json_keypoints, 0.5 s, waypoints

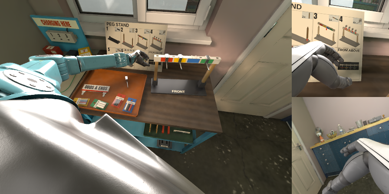R 232 -493 100, 93 16 -34, 25 -93 25, 96, tips 15 -12 123, 21 106 124, 4 106 125. L 595 413 126, 57 -50 -65, -71 -69 -8, 46, tips 15 -16 125, 21 -77 125, 4 -77 125. Base. Head 38 55. Camera 108 44 603, 45 35 -82, 62 -79 0
{"right": {"points": [121.1, -512.1, 140.9, 217.9, -439.0, 85.7, 247.0, -547.3, 115.1], "thumb": [15.0, -12.0, 123.1], "index": [21.2, 105.6, 124.3], "middle": [4.0, 106.3, 125.3]}, "left": {"points": [526.9, 473.6, 204.1, 571.2, 390.2, 123.1, 618.3, 436.0, 128.5], "thumb": [15.0, -16.4, 124.7], "index": [21.1, -77.3, 125.4], "middle": [4.0, -77.4, 125.4]}, "base": [0.0, 0.0, 0.000], "head": [0.664, 0.968]}

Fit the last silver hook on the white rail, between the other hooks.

{"right": {"points": [120.9, -512.0, 140.9, 217.7, -438.9, 85.7, 246.8, -547.3, 115.2]}, "left": {"points": [384.4, 553.6, 141.2, 430.3, 471.5, 59.6, 472.9, 522.3, 59.4], "thumb": [15.0, -16.7, 124.7], "index": [21.1, -77.1, 125.4], "middle": [4.1, -77.2, 125.3]}, "base": [0.1, 0.2, 0.000], "head": [0.662, 0.967]}
